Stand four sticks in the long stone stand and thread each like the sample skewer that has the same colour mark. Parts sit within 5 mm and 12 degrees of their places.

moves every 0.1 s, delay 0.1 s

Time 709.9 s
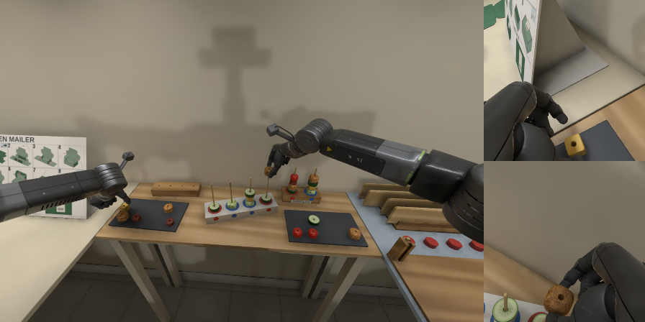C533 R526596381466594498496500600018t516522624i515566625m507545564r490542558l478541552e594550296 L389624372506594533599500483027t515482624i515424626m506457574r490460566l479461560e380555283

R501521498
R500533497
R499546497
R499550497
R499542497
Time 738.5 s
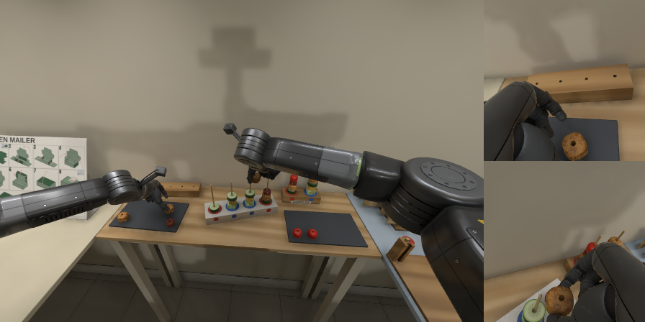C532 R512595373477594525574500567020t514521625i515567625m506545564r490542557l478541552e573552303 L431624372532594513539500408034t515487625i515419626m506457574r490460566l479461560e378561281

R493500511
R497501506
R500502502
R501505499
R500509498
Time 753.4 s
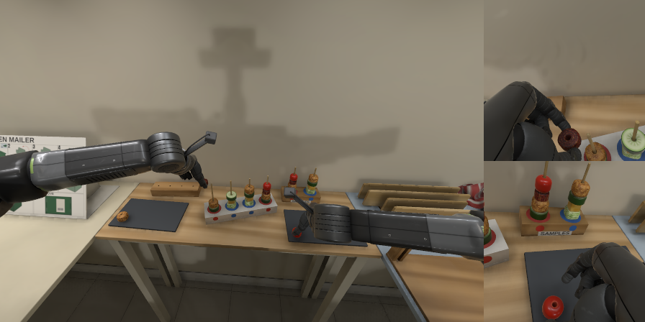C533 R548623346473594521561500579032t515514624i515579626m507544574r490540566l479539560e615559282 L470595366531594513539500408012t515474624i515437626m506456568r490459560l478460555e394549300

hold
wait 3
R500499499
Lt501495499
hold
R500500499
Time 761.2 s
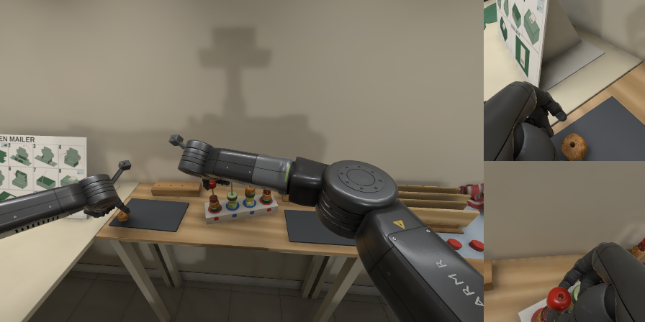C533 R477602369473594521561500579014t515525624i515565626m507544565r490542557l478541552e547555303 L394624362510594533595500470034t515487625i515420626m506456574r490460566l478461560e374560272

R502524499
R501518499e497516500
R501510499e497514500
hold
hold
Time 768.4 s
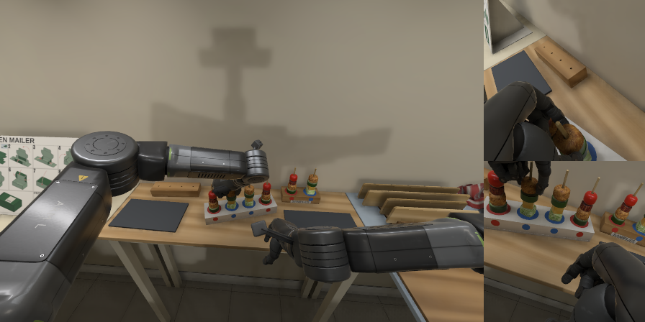C533 R518616321466594505516500599030t515516624i515578626m506544574r490540566l478539559e609560287 L491611372510594533595500470020t515479625i515432626m507456565r490457557l478459552e440548320

L499492493t500502500i500499500
L499487487t500502500i500498500
L500481475t500505500i500493500m500500502r500501501l500501501
L501476467t500509500i500488500m500501505r500502504l501502503
L497469466i500489500m500500506r500501504l500501502e490478494
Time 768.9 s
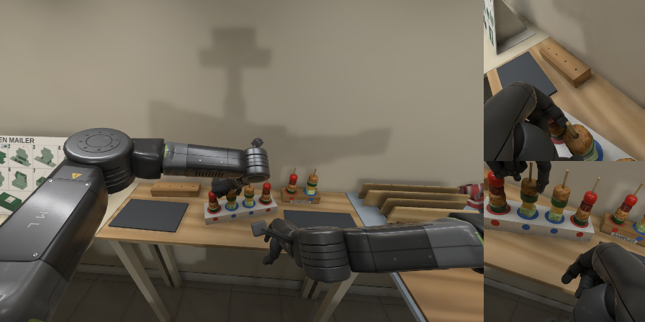C533 R518616321466594505516500599030t515516624i515578626m506544574r490540566l478539559e609560287 L491606365510594533595500470028t515484625i515426626m506456566r490458558l478459553e437544319

L491466471t500503499m500500506l501502503e489464489
L485463474m500500504r500500502l501502503e486455484
L482465475m500500503r500500502e485455481
L485472480r500500502l500500502e488463482
L489480486r500500502e492477487
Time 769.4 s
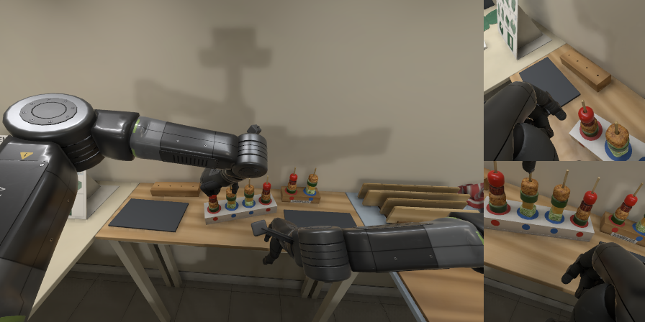C532 R518616321466594505515500599030t515516624i515578626m506544574r490540566l478539559e609560287 L486590352510594533595500470036t515488624i515418626m506457574r490459563l479462557e431525312

L494490493r500500502
L498495497l500499501
Lr500501501
Lr500501501l500499501
hold
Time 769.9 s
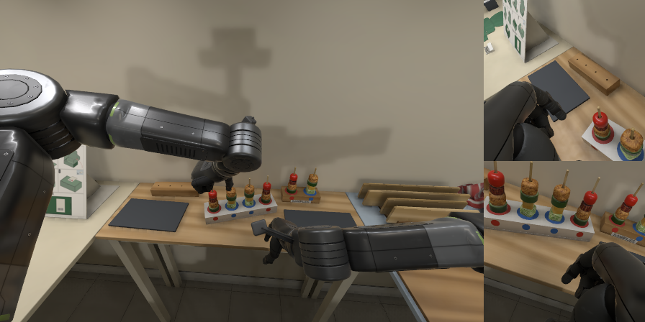C533 R518616321466594505516501599030t515516624i515578626m506544574r490540566l478539559e609560287 L484586350510594533595500470036t515488624i515418626m506456574r490460565l478461559e430523310

R498500501501501501500 L499495501e500495498
R495501504501504503500 L498487506e501487493
R490502509501508505500 L497476512e500482490
R485503514502511508500 L495465518e499484490
R482504518503514510500 L494462519e498487491
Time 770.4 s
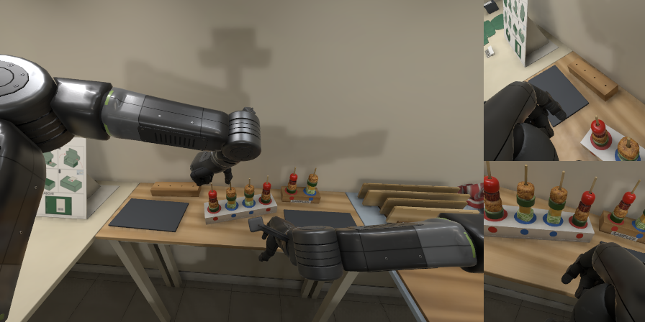C532 R515617325460591510525500597030t515516624i515578626m506544574r490540566l478539559e606564290 L482578354510594533595500470036t515488624i515418626m506456574r490460566l478461559e430517307

R481506519504515511500 L495469516
R480505520505516511500 L497480510
R480504520506516511500 L499490504
R480505519506516510500
R480506518506516510500
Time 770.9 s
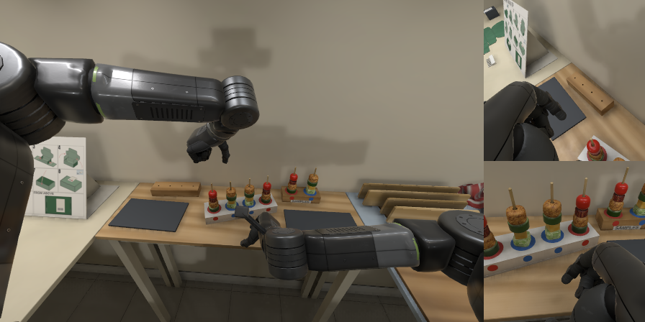C533 R505619336449581529550500587030t515516624i515578626m506544574r490540566l478539559e594574295 L481569359510594532595500470036t515488624i515418626m506456574r490460566l478461559e430515305

R480505518507516510500
R480505519508516509500
R480505519508516509500e465507510
R480506518508516508500e461492513
R479505519509515508500e457484514
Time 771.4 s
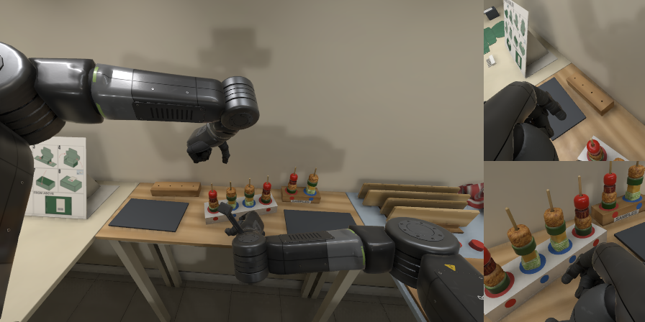C533 R494623347449568552571500570030t515516624i515578626m506544574r490540566l478539559e577580300 L481569359510594533595500470036t515488624i515418626m506456574r490460566l478461559e430515305

R479505519509515507500e454488511 L500499499
R482505519508514506500e459496506
R485505518506510504500e465499503
R490506517504506502500
R493505515
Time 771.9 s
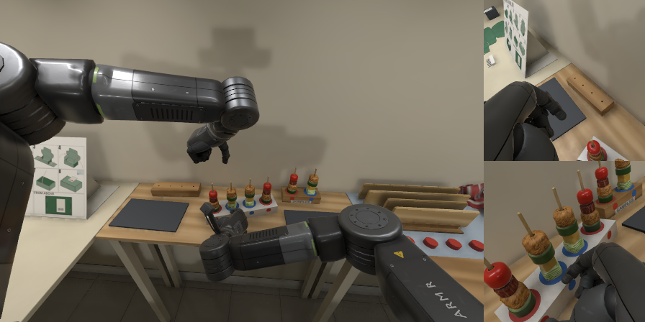C533 R486625357455556569584499554030t515516624i515578626m506544574r490540566l478539559e559577302 L481569359510594533595500470036t515488624i515418626m506456574r490460566l478461559e430515305

R497503510
R499501504
hold
hold
hold
hold
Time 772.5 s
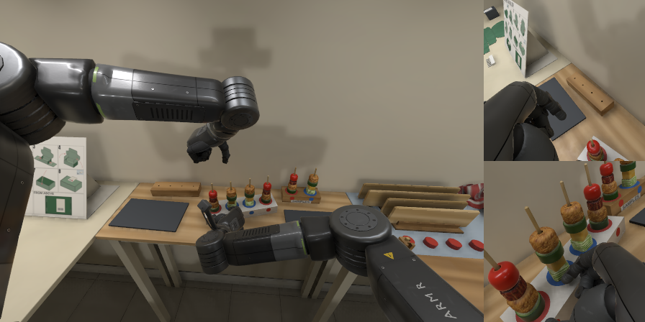C533 R485626360456556570584499554030t515516624i515578626m506544574r490540566l478539559e557578302 L481569359510594533595500470036t515488624i515418626m506456574r490460566l478461559e430515305

hold
L502498498
hold
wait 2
R503499500500500501500 L501499499
R505499502
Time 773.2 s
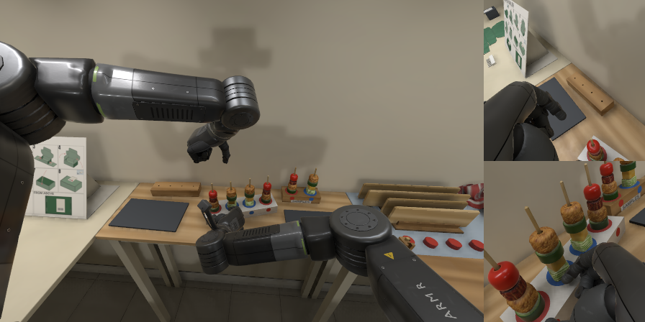C533 R485626360455556570584500554030t515516624i515578626m506544574r490540566l478539559e558578302 L481569359510594533595500470036t515488624i515418626m506456574r490460566l478461559e430514305

R507498502
R507498502
R507499501
R507499501
R507499501
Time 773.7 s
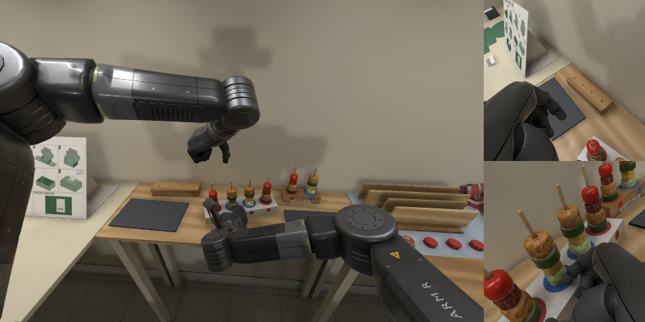C533 R488626361455556570584500554029t515516624i515576626m506544574r490540566l478539559e560578302 L481569359510594533595500470036t515488624i515418626m506456574r490460566l478461559e430514305

R507499501i500502500
hold
Ri500502499
hold
hold
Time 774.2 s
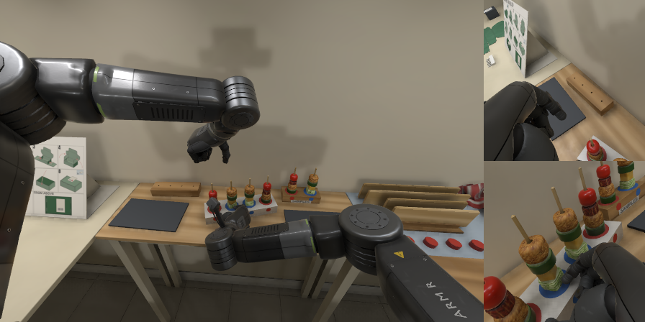C533 R489626362455556570584500554030t515516624i515578625m506544574r490540566l478539559e562577302 L481569359510594533595500470036t515488624i515418626m506456574r490460566l478461559e430515305

Ri500499501
hold
hold
R499499499i500499500
R498499498
R497499498
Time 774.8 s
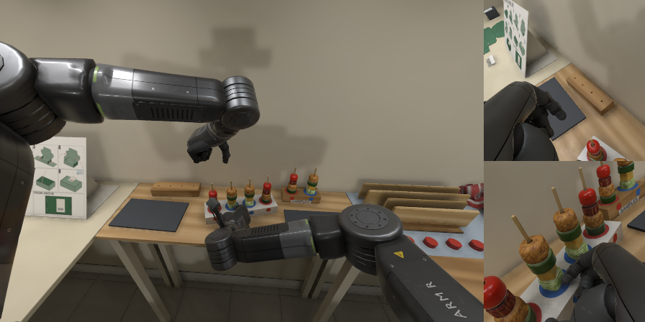C533 R489626362455556570584500554030t515516624i515577626m506544574r490540566l478539559e561577302 L481569359510594533595500470036t515488624i515418626m506456574r490460566l478461559e430514305

hold
R499499499
hold
hold
Ri500499499
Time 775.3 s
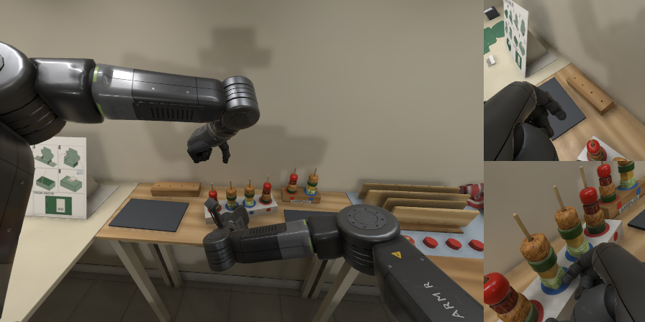C533 R488626362455556570584500554030t515516624i515577626m506544574r490540566l478539559e561578302 L481569359510594533595500470036t515488624i515418626m506456574r490460566l478461559e430515305

hold
R500499499
R500498498
R501497495
R503495494i500500501
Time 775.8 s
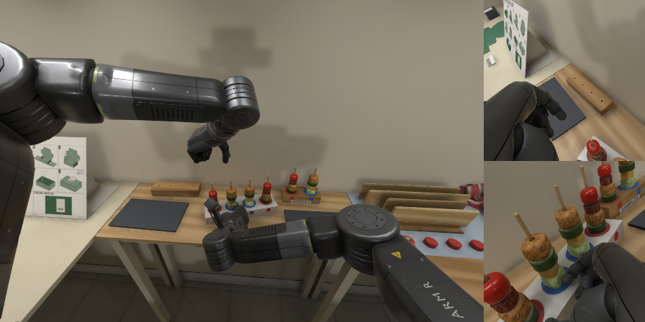C533 R488626361455556570584500554029t515516624i515577625m506544574r490540566l478539559e561577302 L481569359510594533595500470036t515488624i515418626m506456574r490460566l478461559e430515305

R506490496i500501501
R508486500
R505487504e507497500
R501492506
R497496505
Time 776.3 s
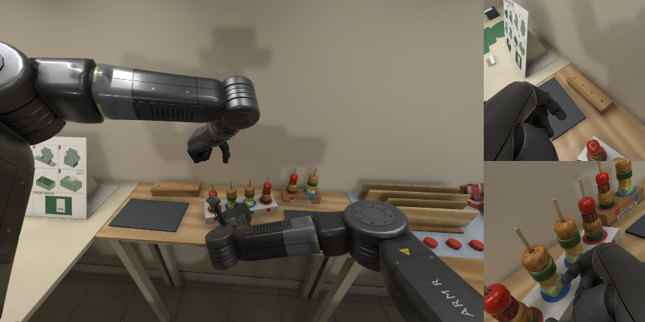C533 R490622361455556570584500554030t515516624i515578626m506544574r490540566l478539559e563576303 L481569359510594533595500470036t515488624i515418626m506456574r490460566l478461559e430514305

R495498502
R495499499
R496499498
R496499498
R496499498i500499500
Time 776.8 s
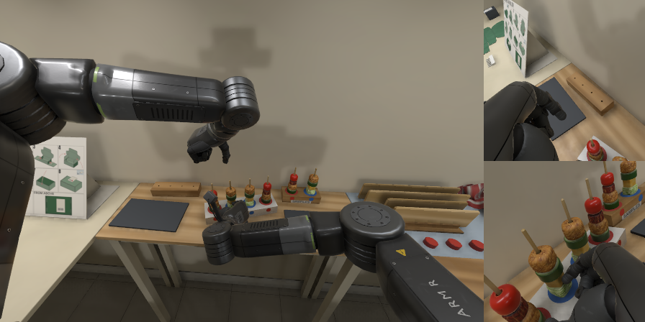C533 R488622362455556570584500554030t515516624i515578626m506544574r490540566l478539559e561576303 L481569359510594533595500470036t515488624i515418626m506456574r490460566l478461559e430515305

hold
hold
hold
hold
R500498499
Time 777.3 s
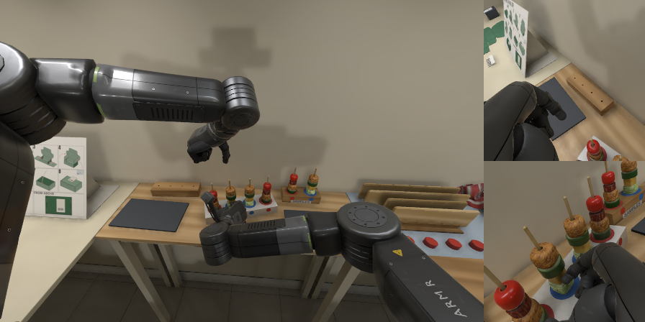C533 R487622362455556570584500554030t515516624i515577626m506544574r490540566l478539559e560576303 L481569359510594533595500470036t515488624i515418626m506456574r490460566l478461559e430515305

R499498499
Ri500499499
R500499498
R502499495
R504498491i500501501
